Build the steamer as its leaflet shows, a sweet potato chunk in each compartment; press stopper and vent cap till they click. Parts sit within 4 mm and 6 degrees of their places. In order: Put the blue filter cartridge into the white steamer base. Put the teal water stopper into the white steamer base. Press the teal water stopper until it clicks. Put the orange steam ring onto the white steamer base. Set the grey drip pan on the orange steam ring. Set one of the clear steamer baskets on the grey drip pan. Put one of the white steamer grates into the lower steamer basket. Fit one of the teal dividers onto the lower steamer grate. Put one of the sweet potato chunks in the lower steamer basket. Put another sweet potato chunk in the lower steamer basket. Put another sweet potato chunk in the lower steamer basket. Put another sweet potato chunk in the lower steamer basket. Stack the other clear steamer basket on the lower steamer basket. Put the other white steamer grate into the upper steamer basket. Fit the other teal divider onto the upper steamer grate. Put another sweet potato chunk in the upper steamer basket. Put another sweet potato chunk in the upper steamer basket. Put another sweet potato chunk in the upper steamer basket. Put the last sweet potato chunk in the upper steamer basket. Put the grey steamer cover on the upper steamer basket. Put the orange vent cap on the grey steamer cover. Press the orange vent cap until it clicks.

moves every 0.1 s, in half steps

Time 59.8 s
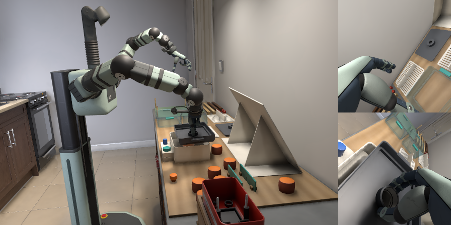C513 R519582520501600500508500600037t513514605i521563605m505563605r491536548e454506488 L515523643500600500400500507080t513511603i520411604m506411605r492467556e437480684

hold
R498496503
hold
R498496503
hold
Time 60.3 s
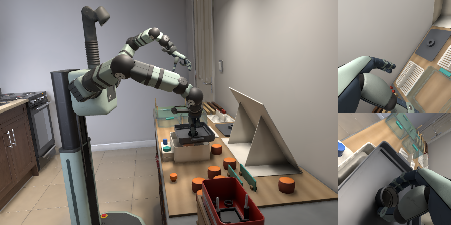C513 R520582521501600500508500600037t513514605i521563605m505563605r491536548e454506488 L515523643500600500400500507080t513511603i520411604m506411605r492467556e437480684

hold
hold
R496498499
R490498500500500503500
R487500501
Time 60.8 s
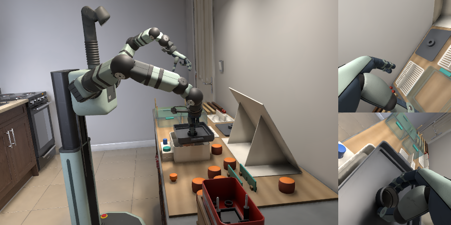C513 R519582521500600500508500600037t513514605i521563605m505563605r491536548e454506488 L515523643500600500400500507080t513511603i520411604m506411605r492467556e437480684

R486500502
R486500502499500502500
R487500501
R489502502
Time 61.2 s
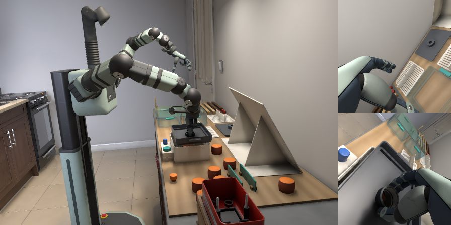C513 R516583521499600500508500600037t513514605i521563605m505563605r491536548e453505487 L515523643500600500400500507080t513511603i520411604m506411605r492467556e437480684

R487502501500500503500
R489504502
R492506501
R492506501
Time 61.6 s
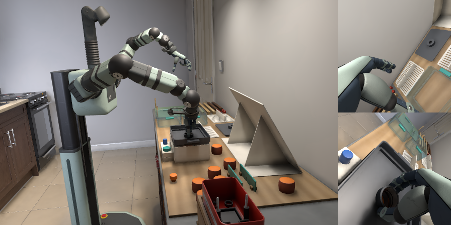C513 R514584521497600500508500600037t513514605i521563605m505563605r491536548e452506487 L515523643500600500400500507080t513511603i520411604m506411605r492467556e437480684

R493508500
R496508499
R497508500
R497506500
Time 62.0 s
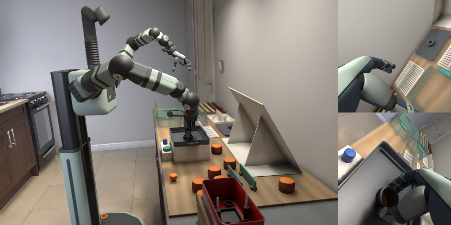C513 R514587521497600500508500600037t513514605i521563605m505563605r491536548e453507486 L515523643500600500400500507080t513511603i520411604m506411605r492467556e437480684

hold
hold
R497500500t501516497i498492498m500493498 L503512507502510497500t500498501i500505501m500502500
Rt500505500i500498500m500498500 L508524516503520495500t500495501i500508501m500506500
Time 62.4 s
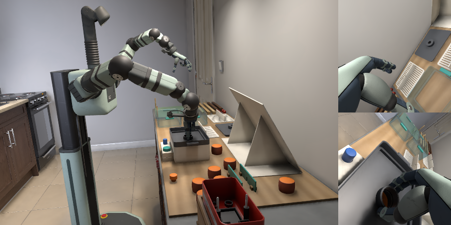C513 R514587521498600500508500600037t513514605i520564605m505563605r491536548e453507486 L516525644501600501401501512080t513509604i520414605m505412605r492467556e437481685

Rt500499500i501500500m500501500 L514534522506526495500t500492501i500510501m500509500
Ri500501500 L516540526507532493500t500490501i500510500m500510500
Rt500500499i500501500m500501500 L517542527506534492500t500489500i500510500m500510500
Rt500499500i500501500m500501500 L517542527506534492500t500489500i500511500m500511500
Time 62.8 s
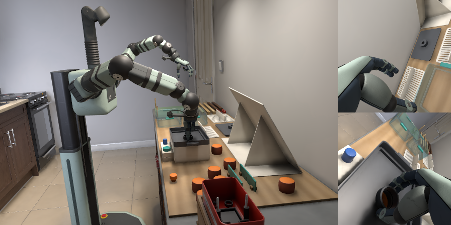C513 R514587521497600500508500600041t513511604i521565605m505564605r491536548e453507486 L521534650507600505407505536058t513497605i520428605m505424605r492467556e437488692

Rt500497500i500503500m500504500 L517542527509534491500t500489500i500511500m500511500
Rt500495500i500506500m500508500r500499503 L517542527509534491500t500489500i500511500m500511500
Rt500497500i499505500m500508500r500499504 L517542524506534492500t500489500i500510500m500511500
R499494502t500499500m500507500r500498505 L517544524506534492500t500490500i500505500
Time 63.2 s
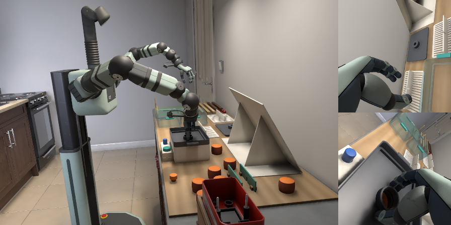C513 R514587521497600500508500600051t513507604i520570605m505571605r491535551e453507486 L525544656515599508420507559031t513484605i520441606m505438605r492467556e437496697

R498470506r500499504 L517542527507532490500t500497500i500504500m500505500
R500444517m500500501r500500504 L516542529507534490500t500497500m500504500
R500446552501498496500m500498500 L516542529507534493500t500497499i500503499m500502499
R503460586500496490500m500497500e509486519 L516542529507534493500t501487497i500506498m500506498r500500498
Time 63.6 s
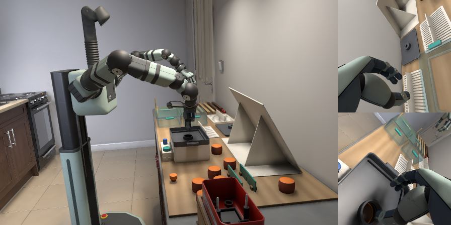C513 R514577530500600500507500600051t513508604i520571605m505572605r491534555e451502488 L530554663523597509438507578022t513479604i520445605m505443605r492467556e439502699

R506476602500496490500 L517542527507534490500t500498500i500499500m500501500r500499500
R506492605500496490500 L519542526507532490500t500495499i500502500m500502500r500499499
R506500608500496490500 L517544527507532493500t499504501i500497501m500498501r500500501
R505504607501496488500 L516542526507534493500
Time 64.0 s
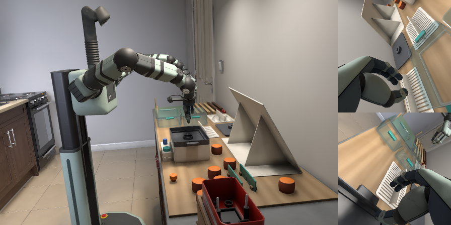C513 R516576554508600499504500600050t513508604i520571605m505571605r491534555e456500495 L534564669531595507461506592018t513475604i520445605m505444605r492466555e443505698

R503506606501498488500 L516542526507534490500
R503506606503498490500 L517542527507532490500
R505508607503496490500e536516560 L517542527507532493500
R506508605500496490500e534518566 L517544524507532493500t500501500
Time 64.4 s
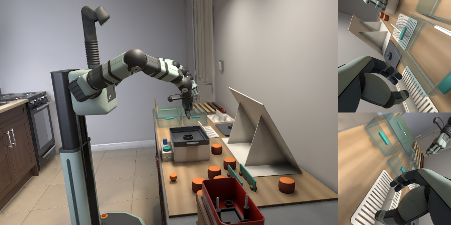C513 R518578578515599500501500600050t513508604i520571605m505571605r491534555e463502507 L539574676538592504486502599021t512477604i520444605m505444605r492466556e450508695

R504508604500496490500 L511548515505522493500
R503508606501496488500 L504546508503512495500
R503506606501496488500 L499524504502506497500
R503506606501496488500 L496504499
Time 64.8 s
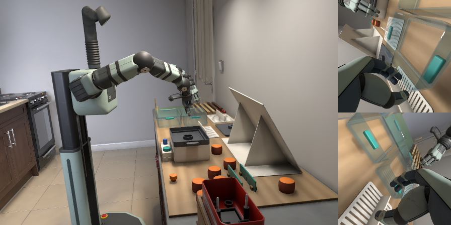C513 R520580602523597501498500600050t513508604i520571605m505571605r491534555e468504524 L540582678541591502495500600022t512478604i520444605m505444605r492466556e455513692

R503508606501496488500
R505506600500498490500
R504506584501498491500
R500504562500498493500
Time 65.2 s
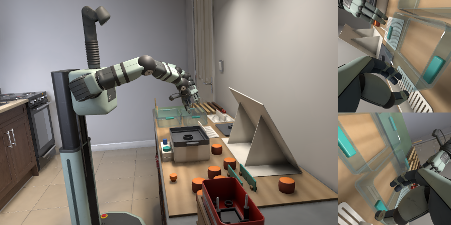C513 R521582623530596501495500600050t513508604i520571605m505571605r491534555e469509543 L540582678541591502495500600022t512478604i520444605m505444605r492466556e455513692

R499500529 L498498496
R498498506501500498500e503516507
R498498496e503510500
Re500504503
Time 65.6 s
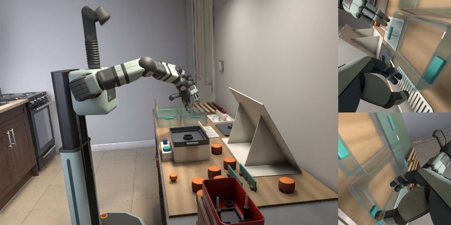C513 R521582625531595502495500600050t513508604i520571605m505571605r491534555e469511547 L540582677541591502495500600022t512478604i520444605m505444605r492466556e455513692

hold
hold
hold
L494496498
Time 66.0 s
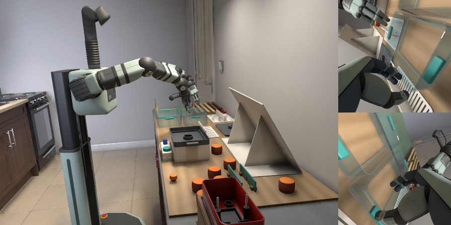C513 R521582626531595502495500600050t513508604i520571605m505571605r491534555e469510547 L540582678541591502495500600022t512478604i520444605m505444605r492466556e455513692

R496498495 L495494497
hold
R498498496
hold
hold
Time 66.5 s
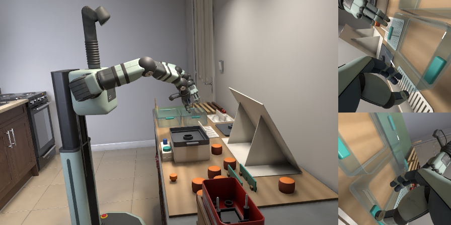C513 R521582625531595502495500600050t513508604i520571605m505571605r491534555e469510546 L540582678541591502495500600022t512478604i520444605m505444605r492466556e455513692

R498514496t500504500i500497500m500497500 L500516500
R499532494498500499500t500507500i500493500m500493500 L502532501500498500500
R501540496t500510500i500490500m500490500 L503540502
R500540497t500511500i500489500m500489500 L502542501
